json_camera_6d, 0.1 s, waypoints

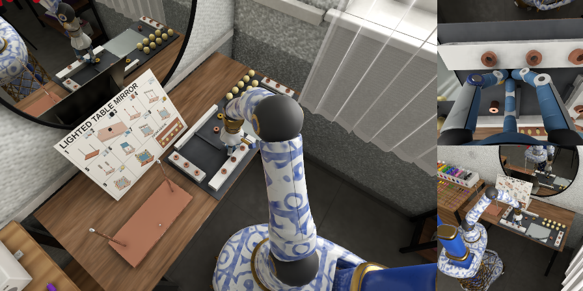R 50 12 999, 0 51 86, -93 32 -19, 8, tips 0 -13 146, 11 6 145, -10 6 146. Base. Camera 905, 0 -51 -86
{"arm": {"position": [0.050, 0.012, 0.999], "rotation": [0.367, 0.801, -0.472, -0.930, 0.316, -0.188], "gripper": 0.008, "thumb": [0.000, -0.013, 0.146], "index": [0.011, 0.006, 0.145], "middle": [-0.010, 0.006, 0.146]}, "base": [0.000, 0.000, 0.000]}

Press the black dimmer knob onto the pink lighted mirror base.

{"arm": {"position": [0.044, 0.018, 0.999], "rotation": [0.368, 0.802, -0.472, -0.930, 0.316, -0.188], "gripper": 0.012, "thumb": [0.000, -0.014, 0.146], "index": [0.013, 0.007, 0.146], "middle": [-0.012, 0.007, 0.147]}, "base": [0.000, 0.000, 0.000]}
